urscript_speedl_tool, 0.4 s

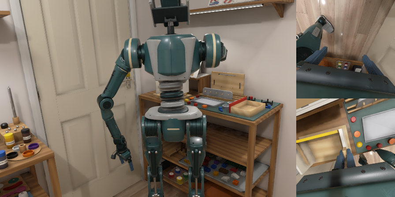R 235 356 1744, 8 100 5, 62 -1 -79, 9. L -195 873 1417, 16 98 12, -61 0 79, 110. Base. Camera 1387, -2 28 96, 100 6 0

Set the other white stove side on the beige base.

speedl(in_tool([0.009, -0.015, 0.014, 0.03, 0.01, -0.02]), a=5) # right
rq_move(255) # right
speedl(in_tool([0.000, 0.000, 0.000, 0.00, 0.00, 0.00]), a=5) # left
rq_move(0) # left
set_base([0.000, 0.000, 0.000])
